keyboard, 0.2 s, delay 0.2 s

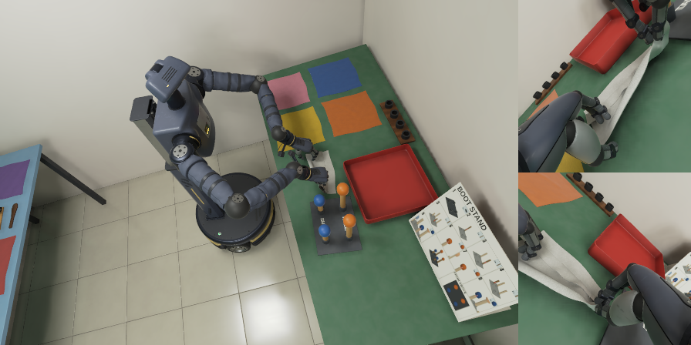R -15 1414 778, 1 100 0, 96 -1 27, 0, tips 15 38 125, 23 49 125, 8 50 124, -10 43 56, -22 42 51. L -62 1464 947, 8 100 -2, -98 9 16, 38, tips 15 -21 124, 23 -73 125, 7 -74 125, -10 -40 66, -21 -39 59. Base. Camera 1489, -18 84 51, 98 21 0

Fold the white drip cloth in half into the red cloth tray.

L> d1 f2 x1
